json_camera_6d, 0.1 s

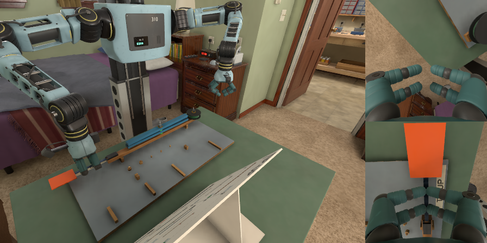R -303 155 588, -3 86 51, -67 -40 63, 0, tips 19 -7 108, 19 8 108, -19 8 108, -19 -7 108. L 189 -127 903, -3 84 55, -100 -1 -4, 13, tips 19 14 109, 19 -14 109, -19 -15 109, -19 15 109. Base. Camera 1274, 3 -84 -54
{"right": {"position": [-0.303, 0.155, 0.588], "rotation": [-0.742, 0.320, -0.589, -0.669, -0.397, 0.628], "gripper": 0.000, "thumb": [0.019, -0.007, 0.108], "index": [0.019, 0.008, 0.108], "middle": [-0.019, 0.008, 0.108], "ring": [-0.019, -0.007, 0.108]}, "left": {"position": [0.189, -0.127, 0.903], "rotation": [0.029, 0.547, -0.837, -0.999, -0.006, -0.038], "gripper": 0.013, "thumb": [0.019, 0.014, 0.109], "index": [0.019, -0.014, 0.109], "middle": [-0.019, -0.015, 0.109], "ring": [-0.019, 0.015, 0.109]}, "base": [0.000, 0.000, 0.000]}

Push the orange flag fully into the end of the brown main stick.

{"right": {"position": [-0.302, 0.156, 0.590], "rotation": [-0.741, 0.320, -0.590, -0.670, -0.399, 0.626], "gripper": 0.000, "thumb": [0.019, -0.006, 0.108], "index": [0.019, 0.005, 0.106], "middle": [-0.019, 0.005, 0.106], "ring": [-0.019, -0.004, 0.105]}, "left": {"position": [0.188, -0.127, 0.903], "rotation": [0.029, 0.545, -0.838, -0.999, -0.007, -0.039], "gripper": 0.013, "thumb": [0.019, 0.014, 0.109], "index": [0.019, -0.014, 0.109], "middle": [-0.019, -0.015, 0.109], "ring": [-0.019, 0.015, 0.109]}, "base": [0.000, 0.000, 0.000]}
